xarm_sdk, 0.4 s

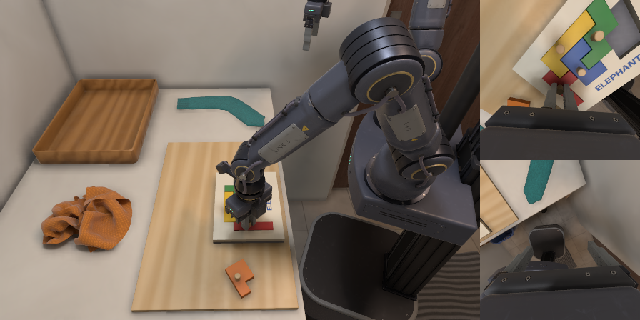R 396 -205 295, 0 0 -100, 0 -100 0, 110. L 389 376 47, 0 -1 -100, -45 -89 1, 12. Base. Camera 236 825 735, 26 -67 -70, -93 -37 0
right.set_servo_cartesian([395.8, -204.5, 295.1, 180.0, 0.1, 0.0])
right.set_gripper_position(850)
left.set_servo_cartesian([389.2, 375.7, 46.8, 179.6, -0.1, -27.0])
left.set_gripper_position(95)
base.move(0.0, 0.0, 0.0)

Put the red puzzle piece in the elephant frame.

right.set_servo_cartesian([395.7, -204.4, 295.1, 180.0, 0.1, 0.0])
left.set_servo_cartesian([389.3, 375.6, 47.0, 179.5, -0.1, -27.0])
left.set_gripper_position(219)
base.move(0.0, -0.1, 0.0)
